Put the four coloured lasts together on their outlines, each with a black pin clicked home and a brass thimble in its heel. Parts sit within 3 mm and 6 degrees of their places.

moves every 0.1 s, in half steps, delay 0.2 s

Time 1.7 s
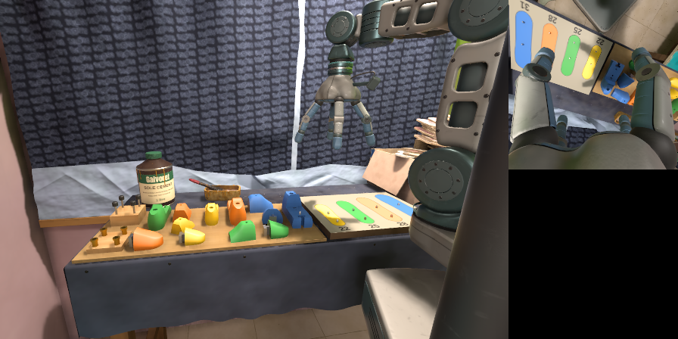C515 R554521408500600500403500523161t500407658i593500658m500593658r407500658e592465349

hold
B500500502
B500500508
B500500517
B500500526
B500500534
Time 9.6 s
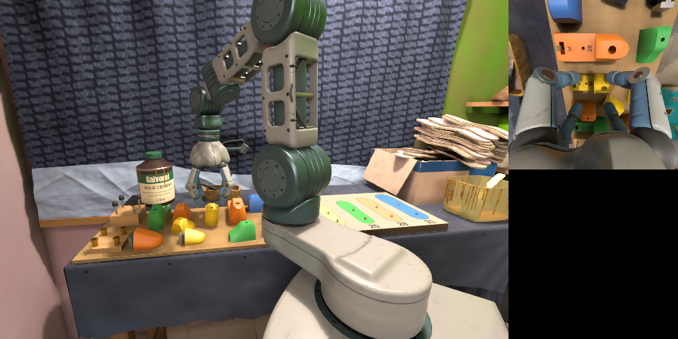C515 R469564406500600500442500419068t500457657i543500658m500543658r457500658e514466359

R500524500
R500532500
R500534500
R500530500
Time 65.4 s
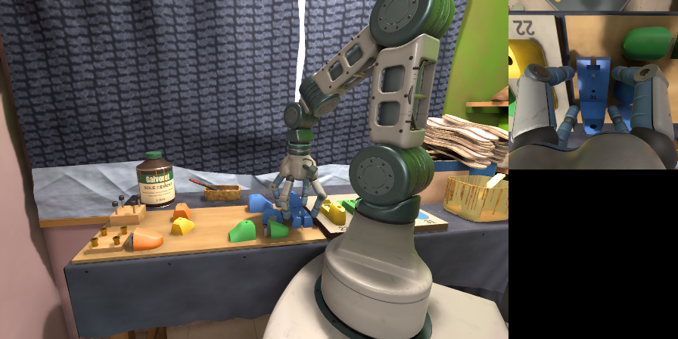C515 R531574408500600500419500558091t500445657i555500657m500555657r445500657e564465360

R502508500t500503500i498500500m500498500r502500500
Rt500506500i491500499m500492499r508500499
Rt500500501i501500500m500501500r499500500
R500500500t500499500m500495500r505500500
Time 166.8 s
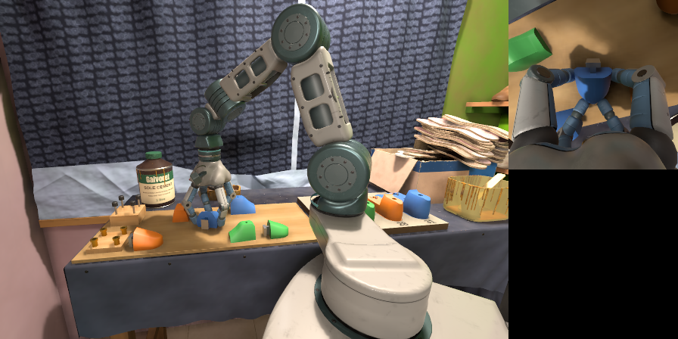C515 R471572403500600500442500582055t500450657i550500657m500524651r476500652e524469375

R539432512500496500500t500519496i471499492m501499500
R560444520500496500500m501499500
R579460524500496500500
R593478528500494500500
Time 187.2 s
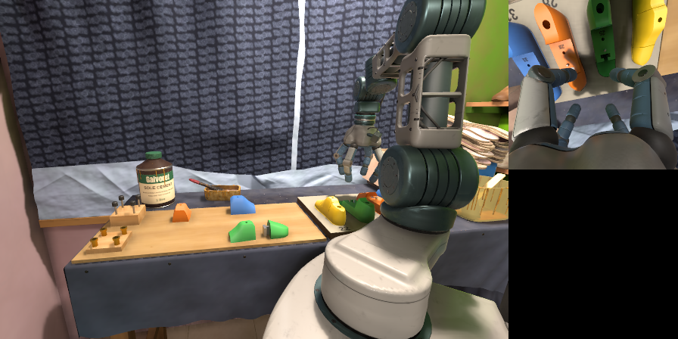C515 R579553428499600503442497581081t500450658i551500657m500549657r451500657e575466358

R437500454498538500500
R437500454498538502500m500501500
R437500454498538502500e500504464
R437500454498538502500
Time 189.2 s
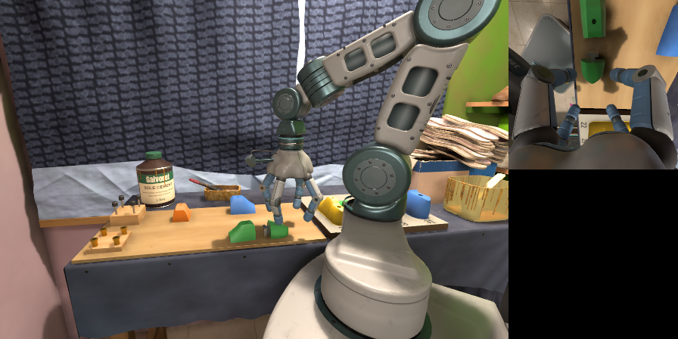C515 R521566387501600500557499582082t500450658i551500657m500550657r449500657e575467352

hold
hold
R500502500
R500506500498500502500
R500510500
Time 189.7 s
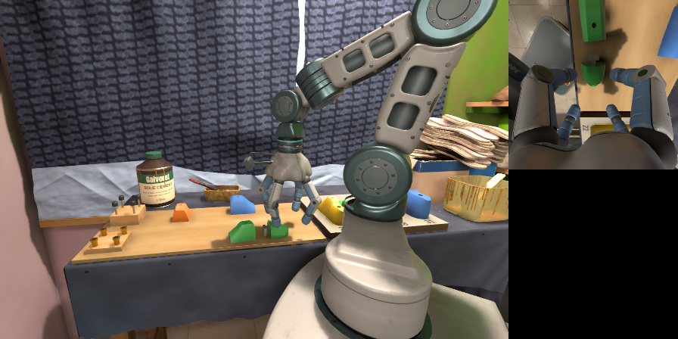C515 R521566386501600500558499582082t500450658i551500657m500550657r449500657e575467352

R500512502
R502518500
R500526500
R502528500
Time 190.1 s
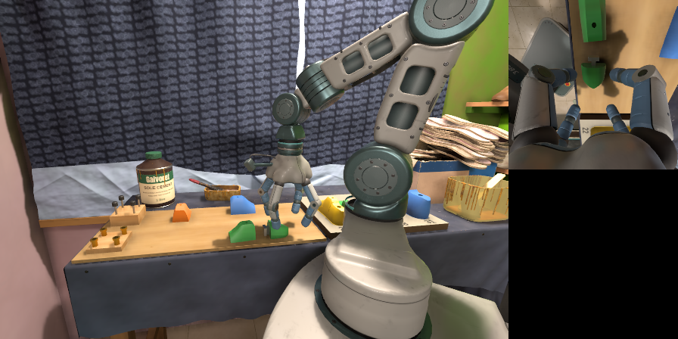C515 R521569387500600500558500582082t500450658i551500657m500550657r449500657e573467353

R500526500
R500520500
R500516500t500501500
R500510500t500506499i492500499m500492499r508500499
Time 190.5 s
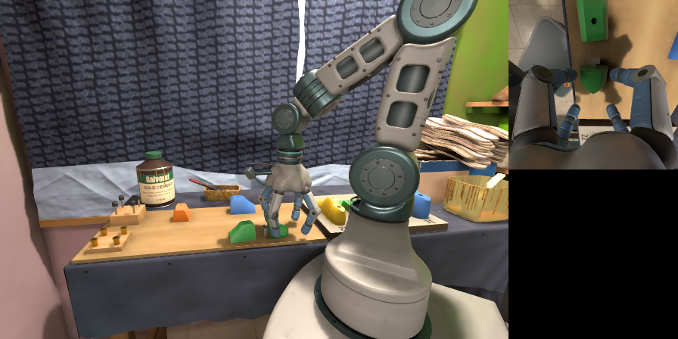C515 R521575386500600500558500582082t500450658i551500657m500550657r449500657e569466355

R500506500t500502500i497500500m500498500r503500500
Rt500508498i488500498m500489498r511500498
Rt500499501i501500501m500502501r499500501
R500500500t500498501
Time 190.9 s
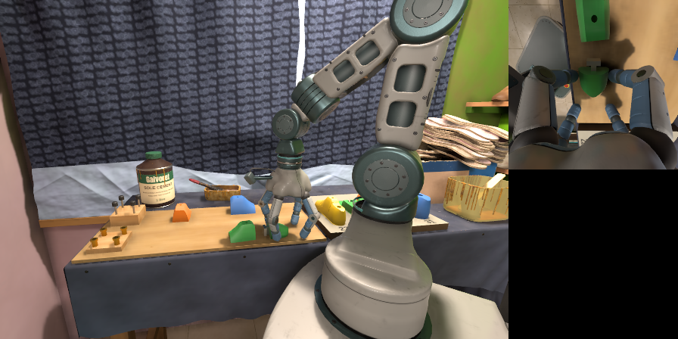C515 R521576387500600500558500582073t500454657i546500657m500546657r454500657e568465356

Rt500499500i502500500m500492501r508500501
Rt500508498i489500498m500489498r510500498
Rt500516496i477500494m500478494r521500494
Rt500521494i468500489m500473489r526500489
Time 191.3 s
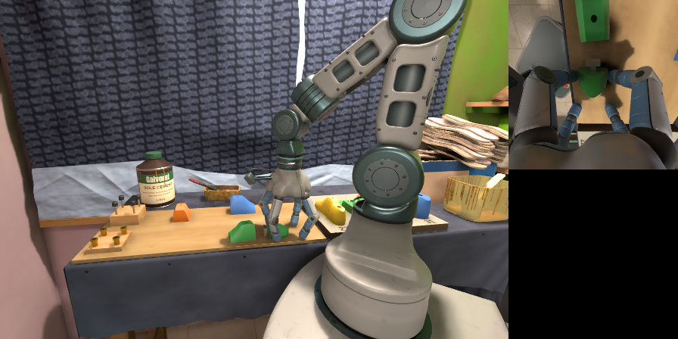C515 R521576387500600500558500582066t500455657i545500657m500540657r460500657e568465356

Rm500479491r521500491
Rt500521494i470500489m500486494r514500494
Rm500495499r505500499
Rm500499501r501500501
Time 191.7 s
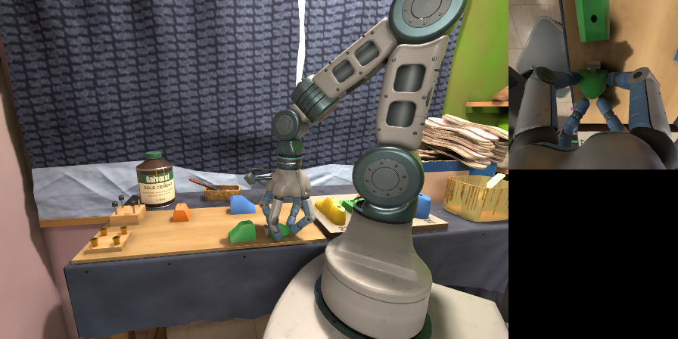C515 R521576387500600500558500582038t500458656i541500657m500515648r483500648e568465356

hold
R500498500
R504488502500498500500r502500500
R507474507500494500500
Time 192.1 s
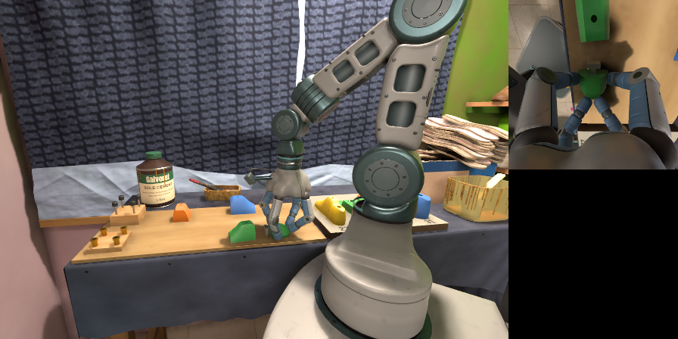C515 R521576387500600500558500582038t500459657i541500657m500515649r483500649e568465356

R516452514500488500500
R522432522500480500500m500498499r502500499e537498468
R533422527500472500500e535496468
R540424534500466498500
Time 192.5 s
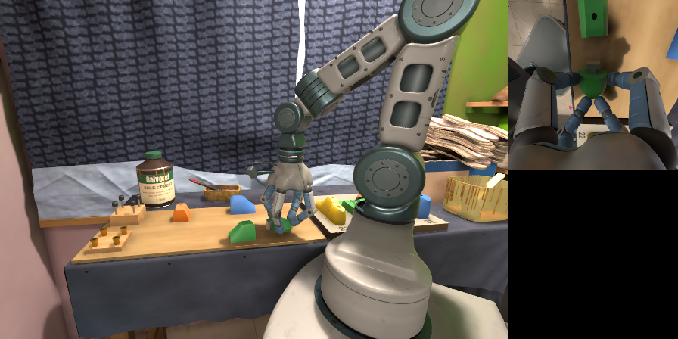C515 R524567389499600500550500586038t500459657i541500657m500515649r484500650e574466351

R544440538500464498500
R542456540500462498500
R542474540500462500500
R544486540500462500500
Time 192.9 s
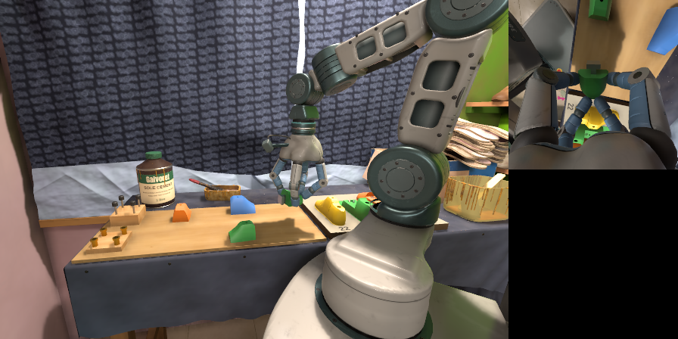C515 R533554397500600500526500596038t500459657i541500657m500515649r484500650e578465346

R544496540500462500500
R542500540500462498500t500519494m501498498r502500498
R542500540502462498500
R544500540502462500500e501502514
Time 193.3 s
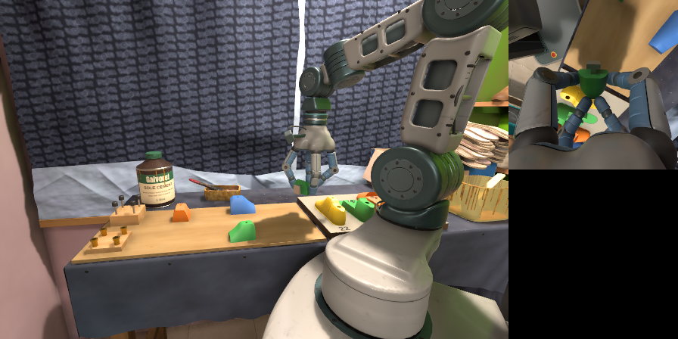C515 R541552404499600499502501600038t500459657i541500657m500515649r484500649e577465346

R544500538502462500500m501498499
R544500538500462500500i470499489m501498499
R540500540500462500500i470499489m501498499
R544500540500462500500i470499489m502498499
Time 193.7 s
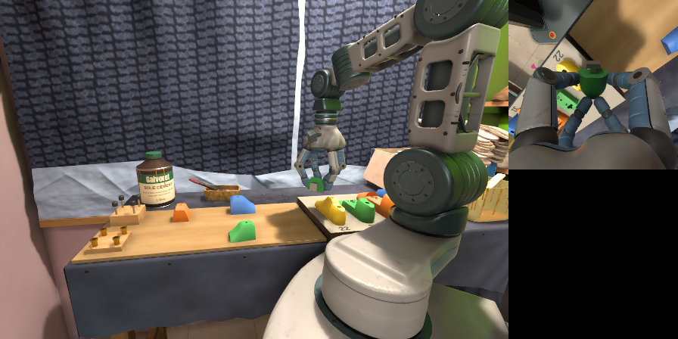C515 R551552413500600499472501596037t500459657i541500657m500515648r484500649e577465350

R544500538502462500500i470499489m502498499
R542502538502460498500i470499489m502498499r502499499
R542508540502460498500i470499489m502498499r502499499
R544516540500462500500i470499489m502498499r502499499
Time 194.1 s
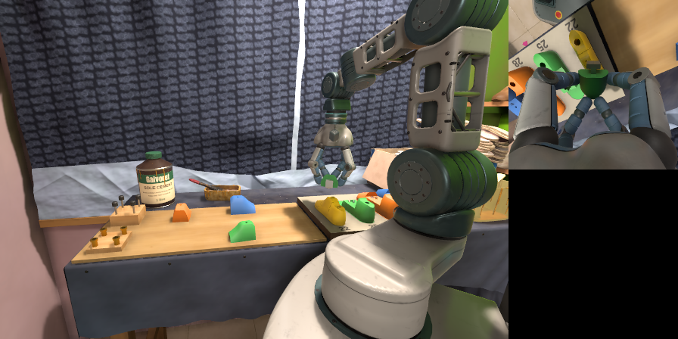C515 R560552420500600499449500586037t500459657i541500657m500515648r484500649e576466355

R542532538500466500500i470499489m502498499r502499499
R538546534502468500500i470499489m502498499r502499499
R531550527502472500500i470499489m502498499r502499499
R524544522500478500500i470499489m502498499r502499499
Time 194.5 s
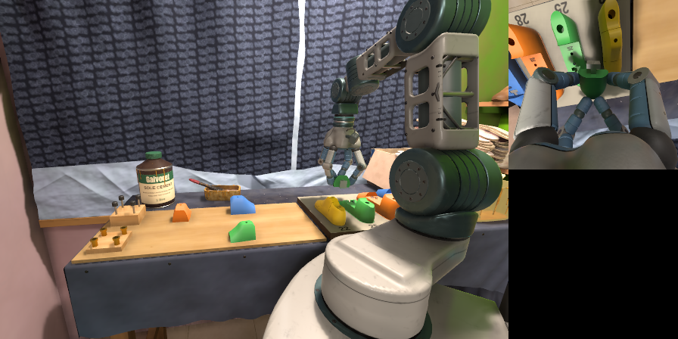C515 R569557429500600499428501569037t500459657i541500657m500515648r484500649e577468363

R516532514500484498500i470499489m502498499r502499499
R509520509502490498500i470499489m502498499r502499499
R504508504i470499489m502498499r502499499
Ri470499489m503498499r502499499
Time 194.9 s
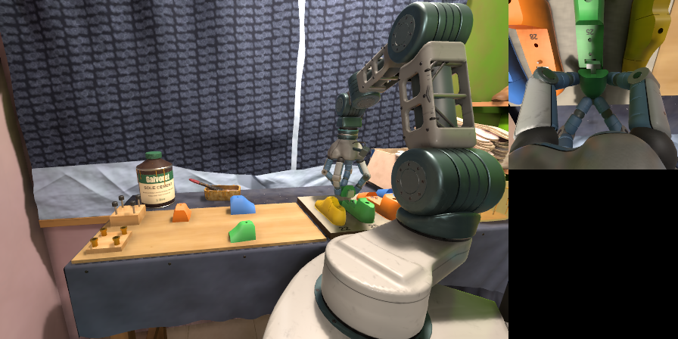C515 R573566433500600499418501557037t500459657i541500657m500515648r484500649e578470368

Ri470499489m503498499r502499499
Ri470499489m503498499r502499499
Ri470499489m503498499r502499499
R500502498i470499489m503498499r502499499
R498506496i470499489m503497499r502499499
R497506494498500502500i470499489m503497499r502499499
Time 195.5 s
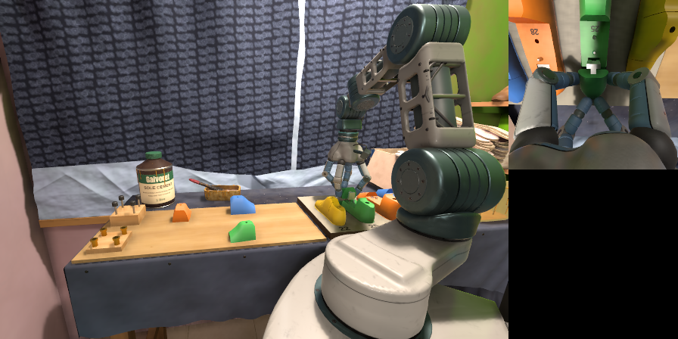C515 R574566433501600500418501557037t500459657i541500657m500515648r484500649e578470368

R499506494i470499489m503497499r502499499
R502504496500500500500i470498489m503498499r502499499
R502506496504500500500i470498489m503498499r502499499
R500506498506500501500i470498489m503498498r502499499
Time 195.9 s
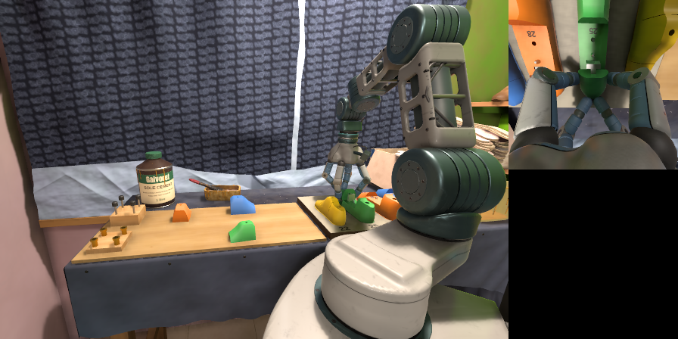C515 R574567432500600499418500557037t500459657i541500657m500514648r484500649e578470368

R500510498508500501500i470498489m503497498r502499499
R500510498506500501500t500519495i470498489m503497498r502499499
R500512498i470498489m503498499r502499499
R500514500i470498489m503499500r502498500
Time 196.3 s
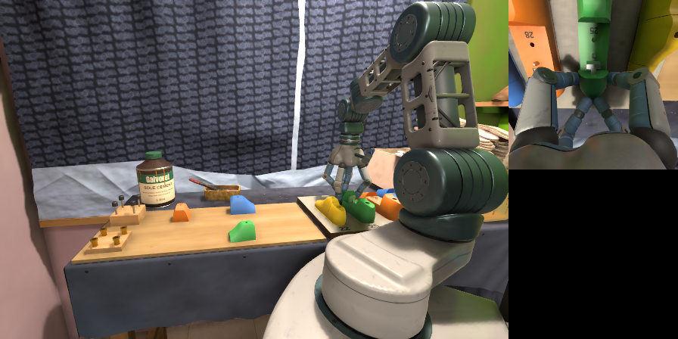C515 R574569432499600504418497557036t500459657i541500657m500514647r484500649e578469366

R500514500i470498488m503499499r502498499
R500514500i470498488m503499499r501498499
R500514500i470498489m504499499r501498499
R500514498i470498489m504499500r501498499
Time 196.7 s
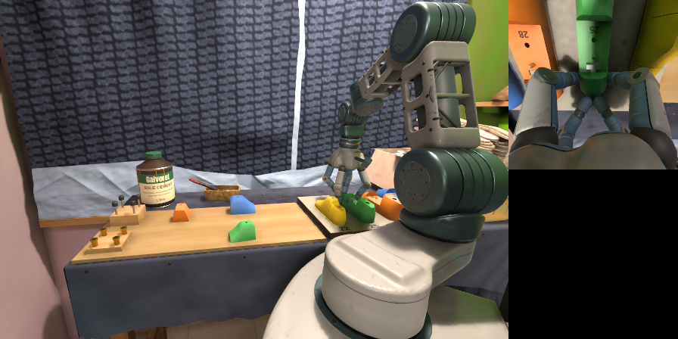C515 R574571432499600504418497557036t500459657i541500657m500513647r485500649e578470367

Ri470498489m504500500r501498500
Ri470498489m504500500r501498500
R500504500i470498488m504500500r500498500
Ri470498489m504500500r500498500
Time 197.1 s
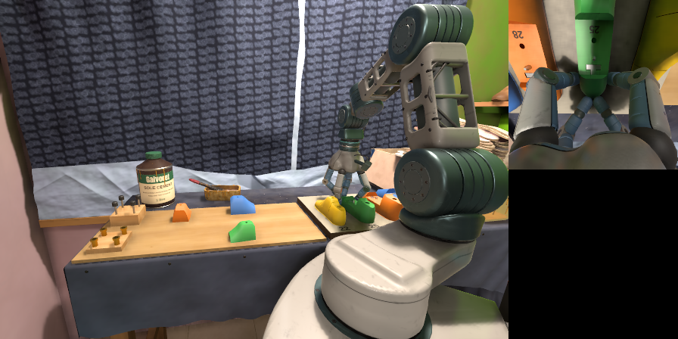C515 R574573432499600504418497557036t500459657i541500657m500513647r485500648e578470368

Ri470498488m504500500r500498500
Rt500511497i483499495m502500500r500499500
R500506500t500501500i498500500
R500500500t500498500i502500500m500502500r498500500
R500488498t500496500i504500500m500504501r496500501
R498470498t500492500i508500500m500517505r484500504
R496448498t500491500i508500500m500525508r476500507
R484440498t500497500i503500500m500525508r476500507
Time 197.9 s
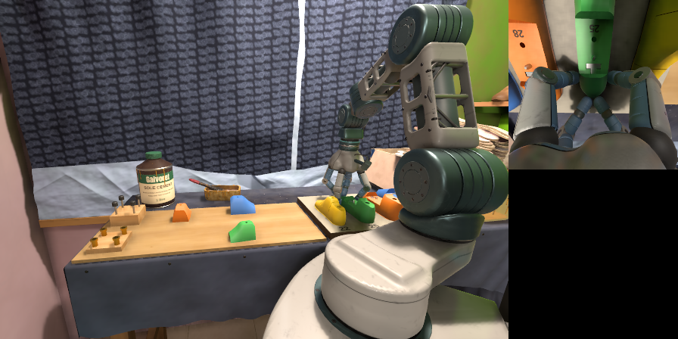C515 R574570432499600504418497557045t500454657i546500657m500518648r480500649e578469366

R467448495t500502500i499500500m500519506r482500505e495494474
R445464492m500512503r489500503e490498483
R424480486
R406490484m500504501r496500501
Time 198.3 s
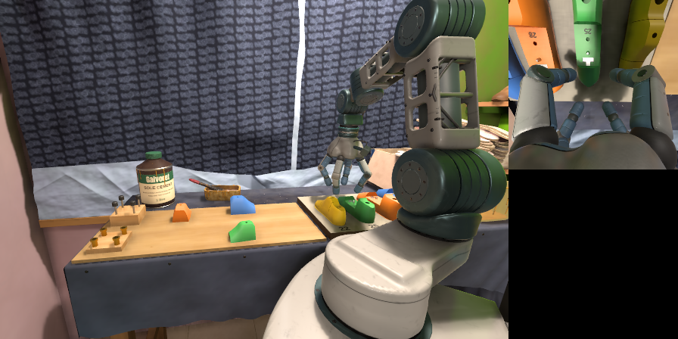C515 R567559431499600504418497557073t500451657i549500657m500543657r456500657e577468361

R395498481498500500500
R391500481498502500500
R389500481m500501500
R389500481
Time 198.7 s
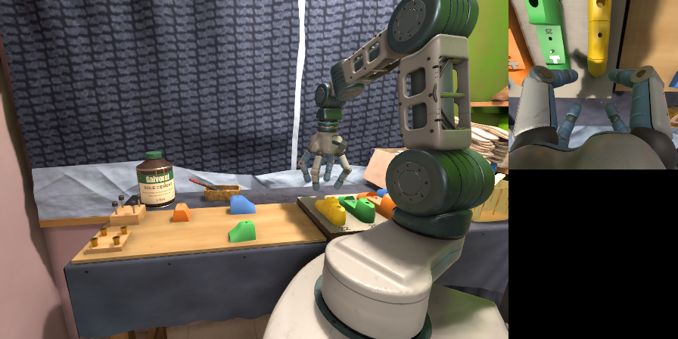C515 R546558427499600504418497557076t500452657i548500657m500547657r453500657e571467362

R391500479498500500500
R391500481
R389500481
R389500479
